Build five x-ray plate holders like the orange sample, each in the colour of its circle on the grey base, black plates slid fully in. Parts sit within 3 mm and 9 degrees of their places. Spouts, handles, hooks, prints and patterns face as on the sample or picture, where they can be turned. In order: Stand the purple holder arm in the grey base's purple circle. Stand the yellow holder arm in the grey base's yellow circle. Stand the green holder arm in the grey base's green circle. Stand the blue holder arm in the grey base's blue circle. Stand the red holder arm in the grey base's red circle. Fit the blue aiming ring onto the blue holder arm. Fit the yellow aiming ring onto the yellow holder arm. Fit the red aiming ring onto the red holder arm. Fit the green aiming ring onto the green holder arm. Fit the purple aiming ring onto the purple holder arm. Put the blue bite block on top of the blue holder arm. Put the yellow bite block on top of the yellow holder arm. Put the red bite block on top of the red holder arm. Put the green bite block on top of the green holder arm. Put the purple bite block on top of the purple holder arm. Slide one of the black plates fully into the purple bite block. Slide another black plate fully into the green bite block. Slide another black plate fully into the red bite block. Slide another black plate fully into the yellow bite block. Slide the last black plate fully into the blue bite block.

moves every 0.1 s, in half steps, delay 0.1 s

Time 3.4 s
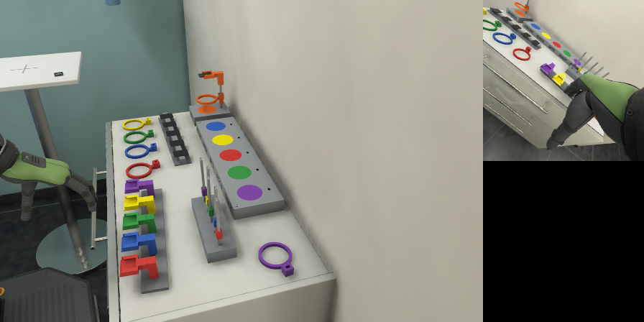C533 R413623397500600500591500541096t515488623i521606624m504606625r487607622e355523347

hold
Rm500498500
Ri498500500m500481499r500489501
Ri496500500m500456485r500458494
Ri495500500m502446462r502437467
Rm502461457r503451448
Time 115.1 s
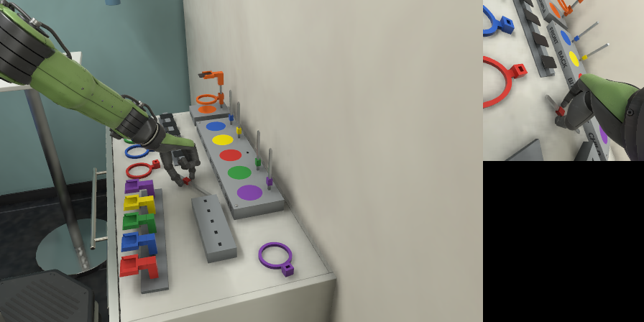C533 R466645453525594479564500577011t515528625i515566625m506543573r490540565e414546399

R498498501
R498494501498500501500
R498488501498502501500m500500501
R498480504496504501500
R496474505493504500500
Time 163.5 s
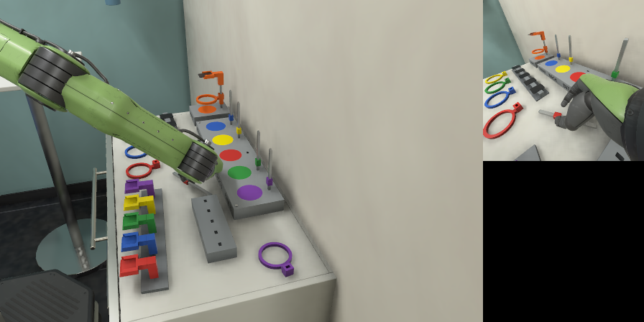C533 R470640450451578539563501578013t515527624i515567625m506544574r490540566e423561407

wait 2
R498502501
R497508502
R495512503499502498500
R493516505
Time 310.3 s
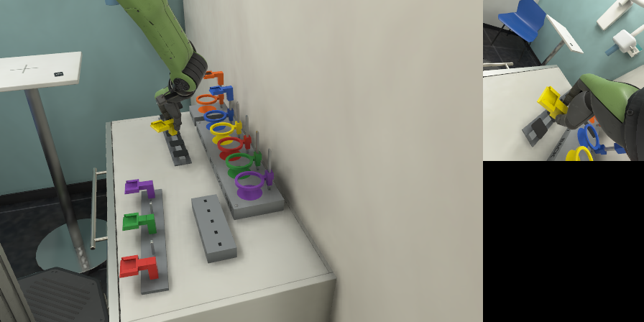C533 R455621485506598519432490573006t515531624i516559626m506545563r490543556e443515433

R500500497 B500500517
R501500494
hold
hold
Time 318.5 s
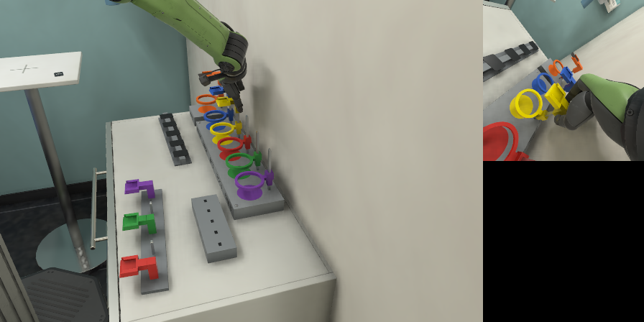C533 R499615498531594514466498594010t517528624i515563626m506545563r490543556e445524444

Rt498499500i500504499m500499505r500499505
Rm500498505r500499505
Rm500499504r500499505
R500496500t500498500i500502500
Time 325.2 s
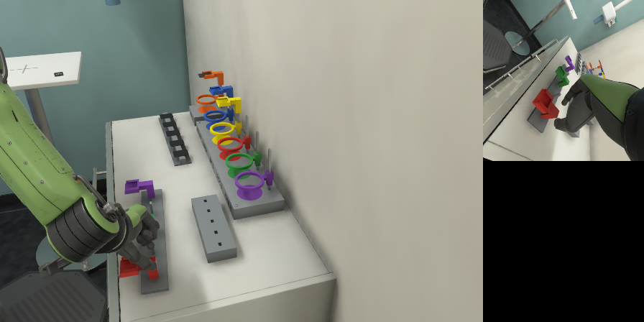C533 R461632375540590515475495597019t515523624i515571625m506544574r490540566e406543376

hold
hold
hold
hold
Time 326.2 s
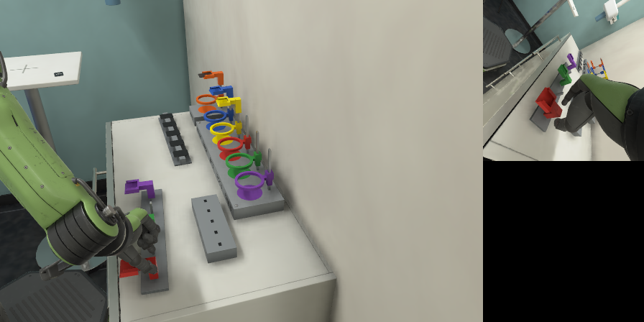C533 R461634375541590513476497597019t515523624i515571625m506544574r490540566e406544376

R500522500497504495500t500504500i500495500
R501514502498504497500i500495500
R501506502t500503500i500495500
Rt500503500i500495500
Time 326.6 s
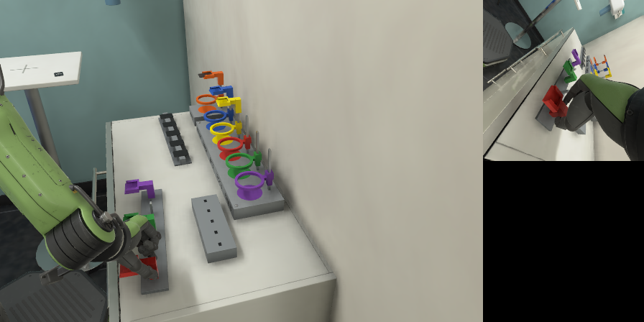C533 R461638375544589510479500598013t515527624i515565625m506544574r490540566e404545376

Rt499503500i500495500
Rt499503500i500495500
Rt500504500i501495500
Rt500504500i500499500
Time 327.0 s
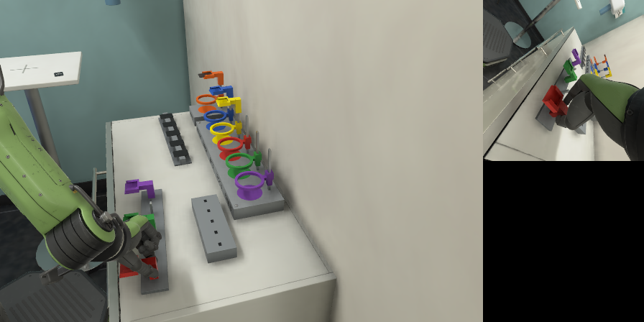C533 R461638375544589509479500598008t515530624i515561626m506544574r490540566e404545376

Rt500501500i500496499
Rt501505498i501492497m500500499r500500499
Rt501509497i502488496m500500497r500500497
Rt501511497i502487496
Ri502489496m500500497r500500497
Rm500500497r500500497
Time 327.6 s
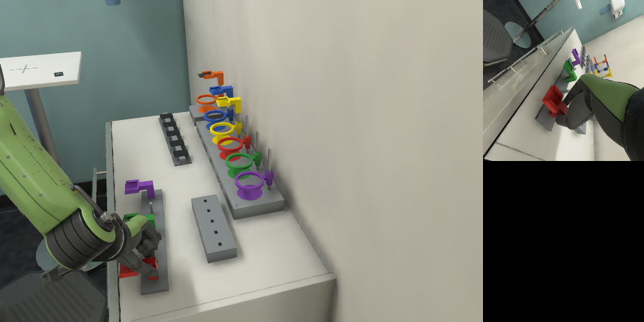C533 R461638375544589509479500598006t515531624i516559625m506544572r490540563e404545376

R500496500m500500497e500494500
R500482500m500500497r500500497e500480500
R498464501e500466500
R498454501m500500497r500501497e500456500
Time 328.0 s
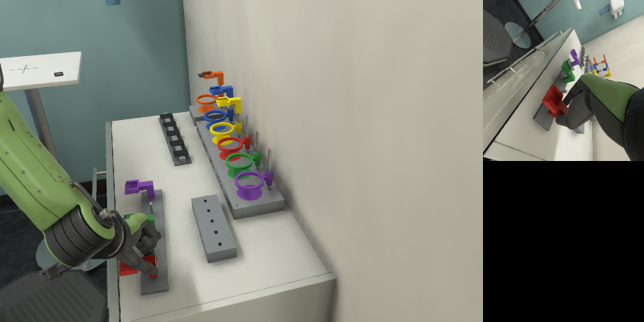C533 R461636375544589510479500598006t515531624i516559625m506544568r490541560e404544376

R498458501e499456498
R498470501m500500497r500501498e499468498
Re499484498
Rm500501497r500501499
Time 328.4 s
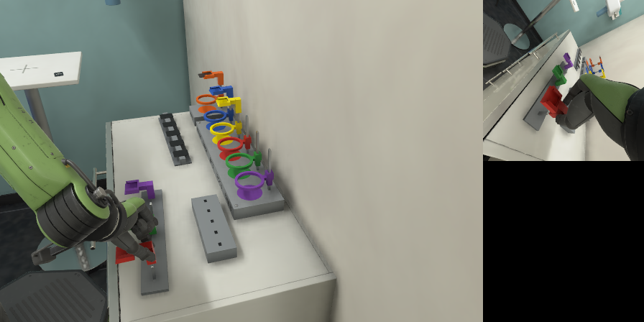C533 R460628375544589509479500598006t515531624i516559625m507544564r490542557e404535376

hold
hold
hold
B500500502
B500500511
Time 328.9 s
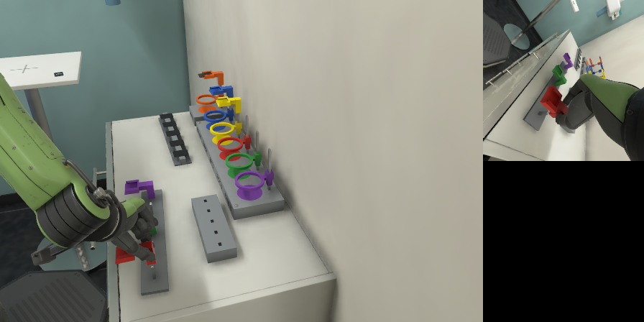C533 R461628375544589509479500598006t515531624i516559625m507545562r490543556e404535376

B500500528
R502500503 B500500546
R502498506 B500500558
R502498506 B500500563
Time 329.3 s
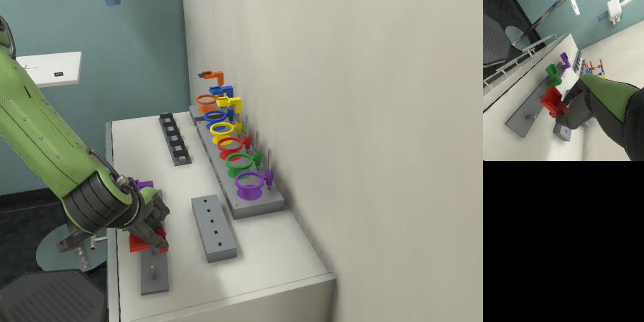C533 R468628389543589514470500595006t515531624i516559625m507545562r490543556e414535387

B500500561
R497500500499500498500 B500500552
B500500539
B500500522
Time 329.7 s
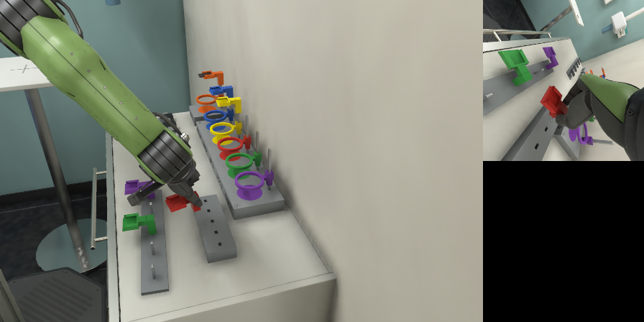C533 R478628414540589520455500589006t515531624i516559625m507545562r490543556e423535400

R498498497
R499498496
hold
hold
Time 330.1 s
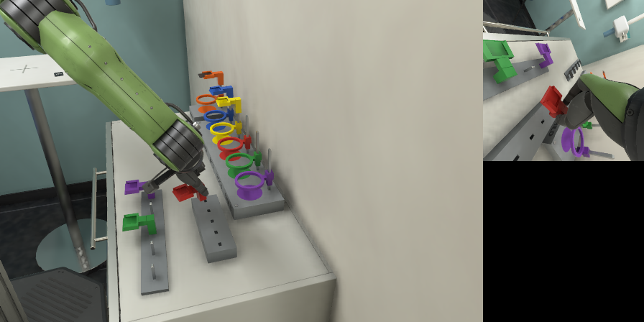C533 R479628420540589522452500587006t515531624i516559625m507545562r490543556e425535404

hold
hold
R509490520500500503500
R520480540500500507500
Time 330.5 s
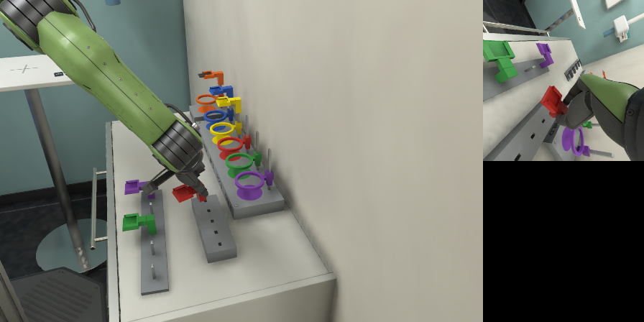C533 R479628420540589522452500588006t515531624i516559625m507545562r490543556e425535404

R531470562499500508500
R538462579499500508500
R541458586499500508500
R538458586497502507500
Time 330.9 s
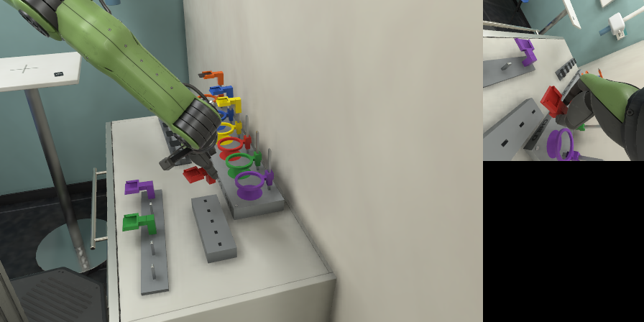C533 R486621434534592521452498588006t515531624i516559625m507545562r490543556e433528412

R537460584499504506500
R537460584500506503500
R537460584498508501500t502512496i501490497r500501499
R536460587499508498500
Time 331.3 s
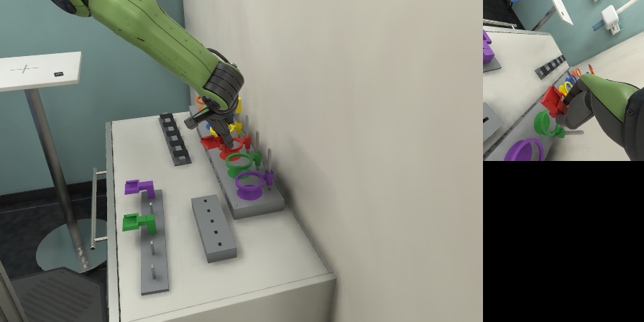C533 R493613451531593519454497589006t515531624i516559625m507545562r490543556e438523418

R536460587502512496500
R535462583503514493500t501510497
R529470573506514491500
R521480558508512490500
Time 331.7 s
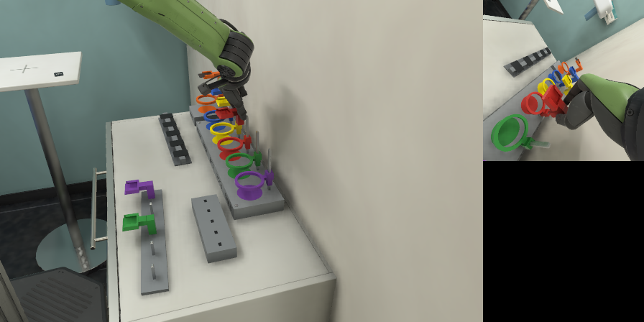C533 R502605469535592516462498592006t516532624i516560626m507545562r490543555e442516425

R511498534506510491500
R502514510504508492500
R498514501502506496500
hold
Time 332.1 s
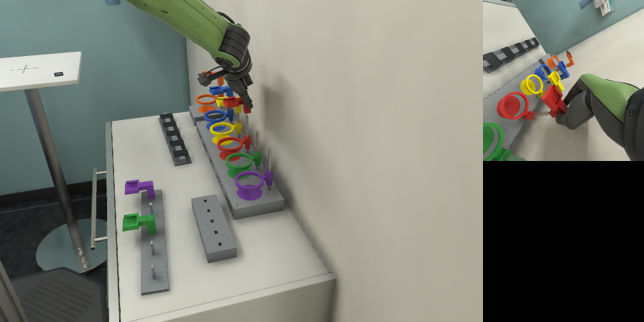C533 R505604477542589516469497595006t516532624i516560626m507545562r490543555e442517425

hold
hold
hold
hold
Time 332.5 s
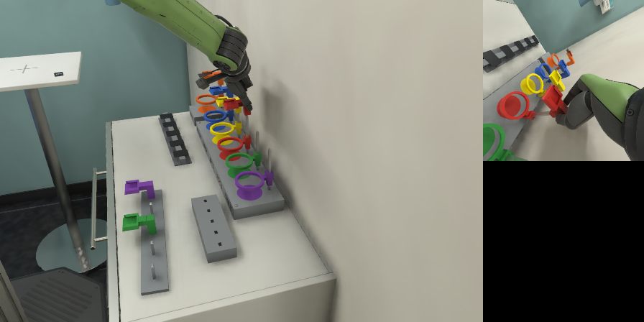C533 R505604477543589516471497596006t516532624i516560626m507545562r490543555e442517425

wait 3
R499500498
hold
R500500500
hold
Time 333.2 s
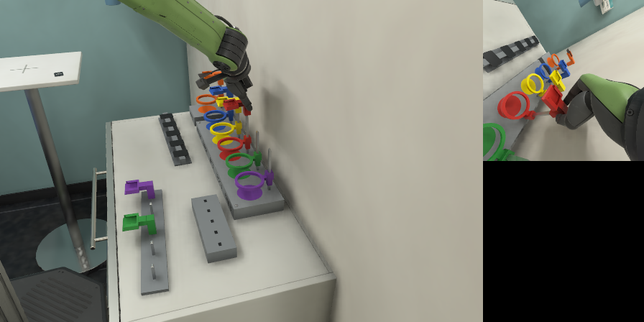C533 R505604477543589516470497595006t516532624i516560626m507545562r490543555e442517425

hold
R500492500500498503500t500509497i502488496
R503484500499498506500
R504482499499500508500
R502484499499500508500
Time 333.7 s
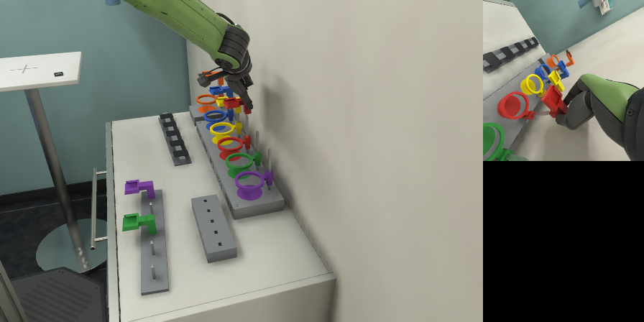C533 R505603477541590516470497595006t515531624i516559625m507545562r490543555e442516426

R500488500
hold
hold
hold
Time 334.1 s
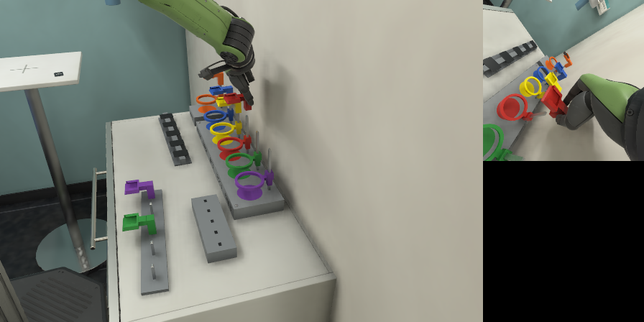C533 R505601477537591516470496595006t515531623i516559625m507545562r490543555e443514427

hold
R500504500
R500512500e500512500
R498518501e500518500
R498516501e500516500
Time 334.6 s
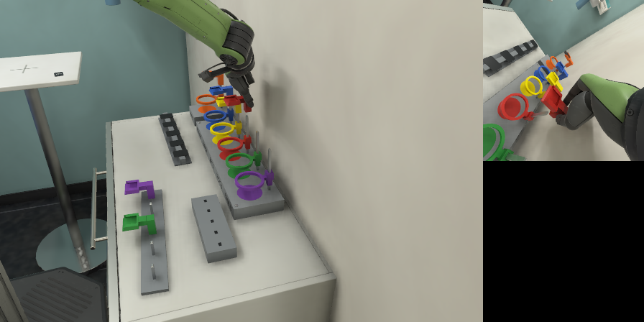C533 R505602477537591516470496595006t515531623i516559625m507545562r490543555e443516427

hold
R500500500
hold
hold
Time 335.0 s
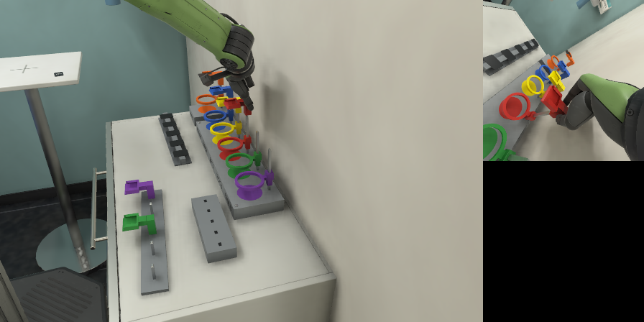C533 R505604477537591516470496595006t515531623i516559625m507545562r490543555e443518427

hold
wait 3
Rt501516495i503484494m500500501r500500501
R498502501t501517495i503483494
R498506501
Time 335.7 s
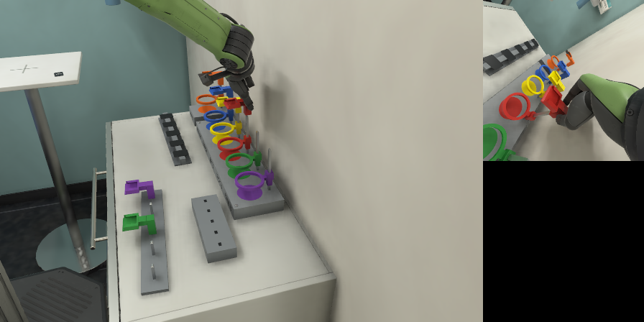C533 R505604477538591516470496595006t515531623i516559625m507545563r490543556e443518427

R498508501499502498500t502517495i503482493
R498508501
R498506501500502497500
R497508500500502497500m500500499
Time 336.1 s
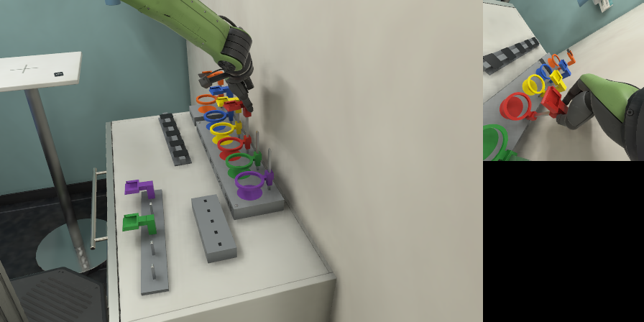C533 R505606477539591515471497596005t514532624i517559626m507545563r490543556e443518427

R499508498499502498500
R500508500499502498500
Rt505517495
R499506498
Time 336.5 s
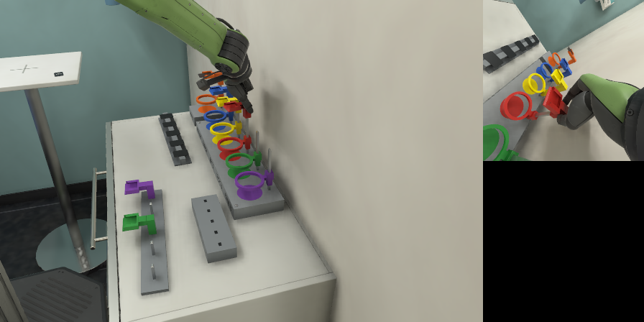C533 R505607477541590514473497596005t513532623i517559625m507545562r490543556e442519426

hold
R499504498
hold
hold
R499508498
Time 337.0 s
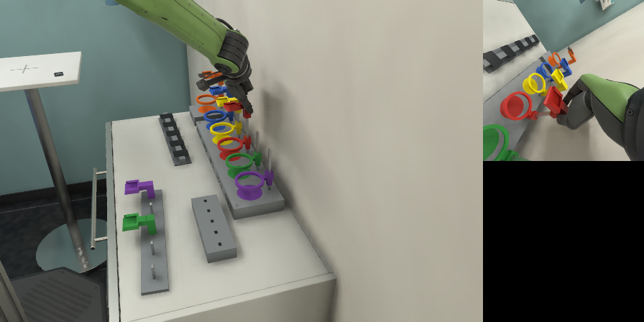C533 R505607477541590514473498596005t513532624i517559625m507545562r490543556e442519426

R499516498t506517494e499514498
R499522498e499520498
R499520498e499516498
hold
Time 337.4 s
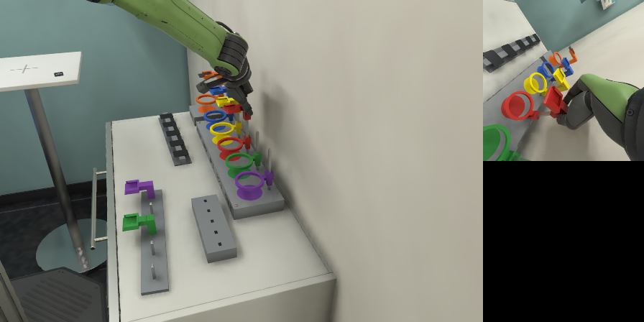C533 R505609477541590514473498596005t514532623i517559625m507545562r490543556e442521426

hold
R499506498
hold
Rt506517495i502483493
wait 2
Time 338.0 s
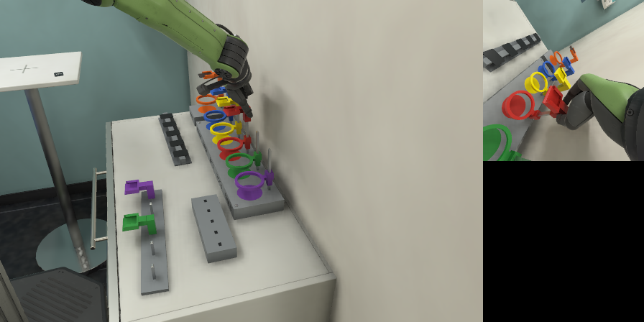C533 R505609477541590514473498596005t515532623i517559625m507545562r490543556e442522426

hold
hold
R499510498
R499522498e499518498
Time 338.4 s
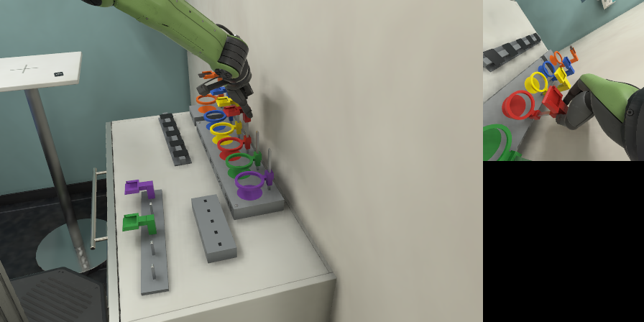C533 R505609477541590514473498596005t515531624i517558625m507545562r490543556e442522426

R499534498e499530498
R499536498e499532498
R499524498e499520498
hold
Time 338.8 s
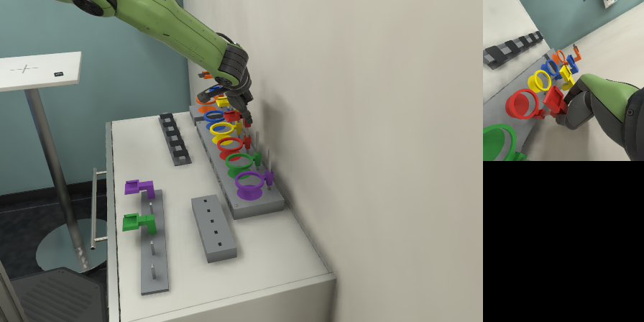C533 R505614477541590514473498596006t515531624i517558625m507545562r490543556e442527426

hold
hold
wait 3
R500502500498502504500t506518494i502484494
R500498500499504508500t505514496i501488496
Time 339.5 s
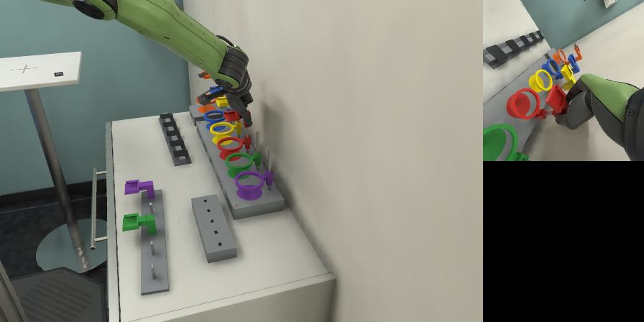C533 R505615477541590514472498596006t516531624i517558625m507545562r490543556e442527426

R500498500500504507500t501505499i500496499
R500500500500502503500t499499500i500501500
Rt499498500i501502500
Rt500497500i501503500
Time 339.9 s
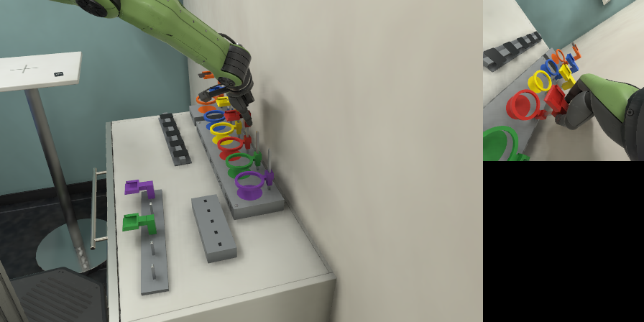C533 R505615477537592512475497597007t516530624i516560625m507545562r490543556e443526427

Rt500496500i500504500
R500500500t500495500i499507500m500499505r500498504
Rt500498500m500498507r500499505
Ri499504500m500499508r500499505
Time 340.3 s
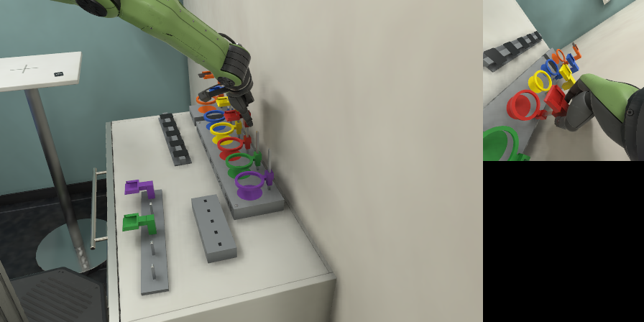C533 R505615477537592512475497597014t515525624i516565625m507545563r490543557e443526427

Rm500500506r500499505
Rm500500505r500499504
R500496500m500500502r500499503
R500482500m500500502r500499502e500482500
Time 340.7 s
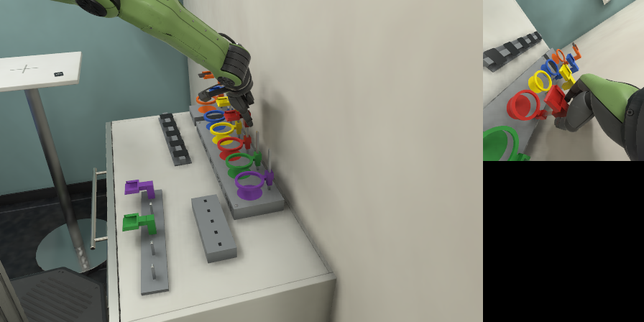C533 R505615477537592512475497597016t515525624i516569625m507544572r490541564e443526427

R498466501e500466500
R496452501e501456502
R497444500e502452503
R497444500e502452503
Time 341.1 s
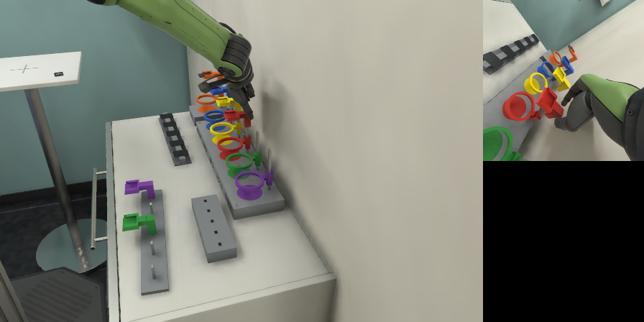C533 R505608477537592512475497597016t515525624i516569625m507543574r490540566e443520427

R497452500e501454502
R497458500499502498500e500456500
R496468498e498462497
hold
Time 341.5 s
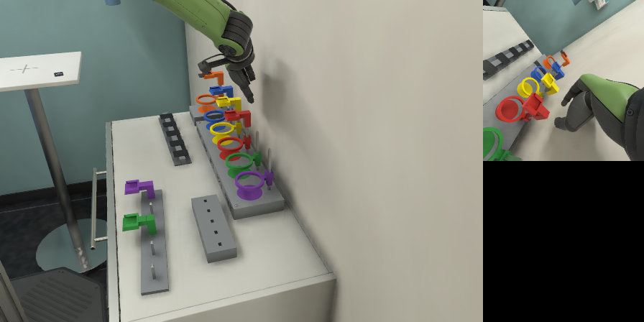C533 R505597477537592512474497597016t515525624i516569625m507543574r490540566e443510427

hold
hold
hold
hold
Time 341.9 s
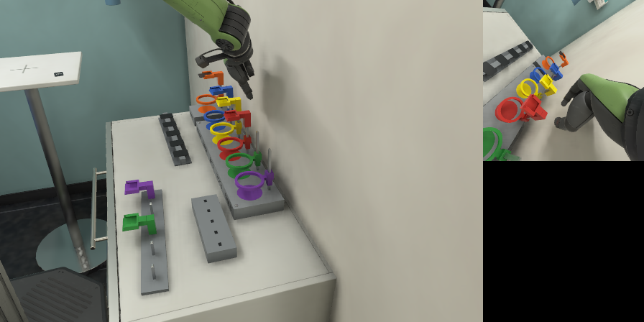C533 R505596477537592512475497597016t515525624i516569625m507543574r490540566e443507427

B500500499
B500500491
B500500476
R500500497 B500500458
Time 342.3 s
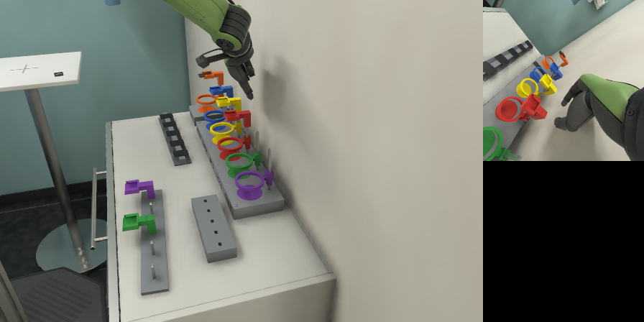C533 R505596474537592511477498597016t515525624i516569625m507543574r490540566e442507423

B500500445
R500500493 B500500436
B500500433
B500500435
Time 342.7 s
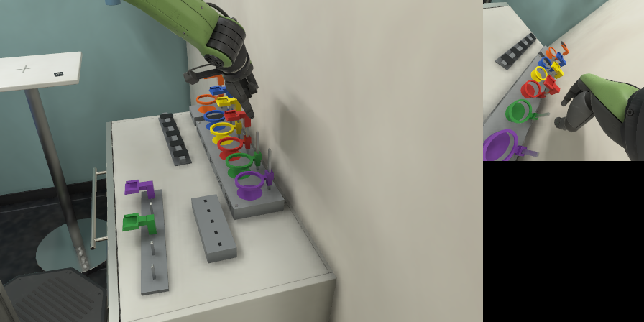C533 R505596446539592506491498600016t515525624i516569625m507543574r490540566e436507407

B500500442
B500500453
B500500468
R501500504 B500500485
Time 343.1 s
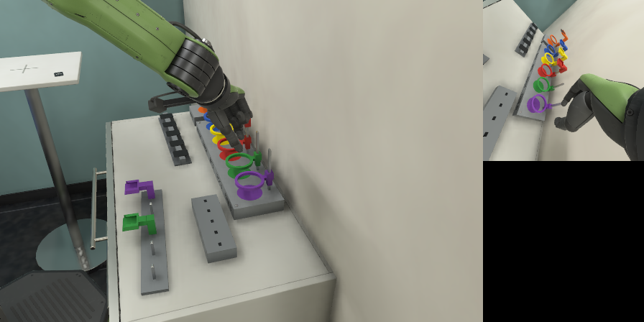C533 R500596413539592499509497600016t515525624i516569625m507543574r490540566e425507387

R500498507
hold
hold
R500500500
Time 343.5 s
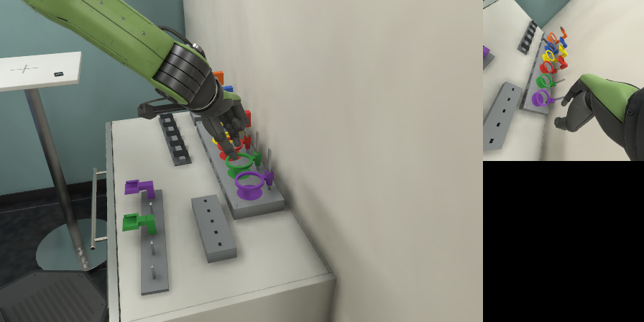C533 R499595409539592498511497599016t515525624i516569625m507543574r490540566e423507384

hold
hold
hold
R483510500500494503500t500498500i500502500
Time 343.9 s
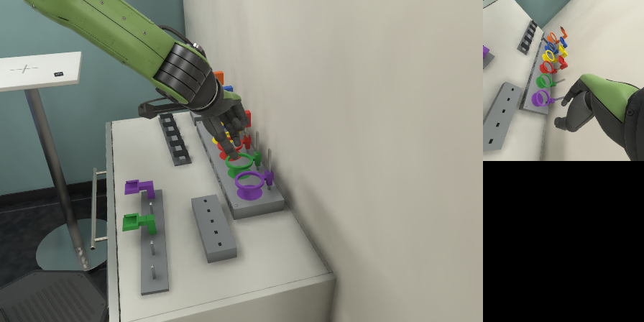C533 R499596409539592498511497599016t515525624i516569625m507543574r490540566e423507384

R463520496499486508500
R444530493499480513500
R431536492500476514500
R423540490502476513500
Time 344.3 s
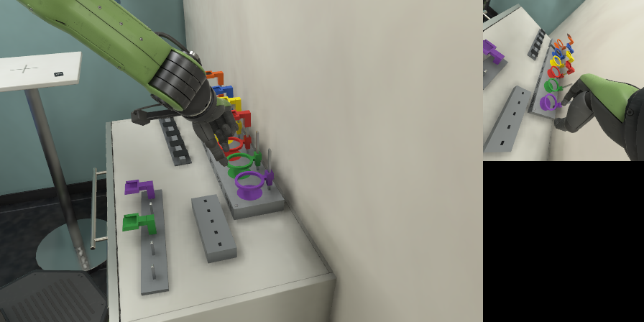C533 R491600409534594501502499600019t515523624i516571625m507544574r490540566e423508384

R420540490502478513500
R418540491502478510500
R418538491504480509500
R420538490503484508500
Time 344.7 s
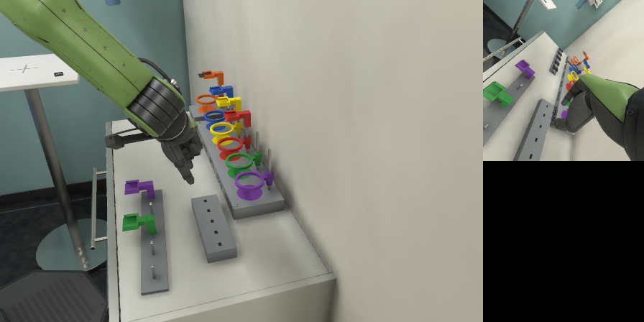C533 R474609407525597507485496599019t515523624i516571625m507544574r490540566e420510381

R424536492503486505500
R437528493505490504500
R452520494502494503500
R474510498501496502500
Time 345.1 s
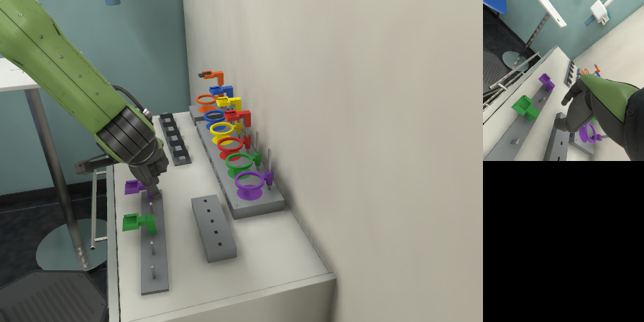C533 R458616405520597513475492597019t515523624i516571625m507544574r490540566e415513378

hold
R498500501
hold
hold
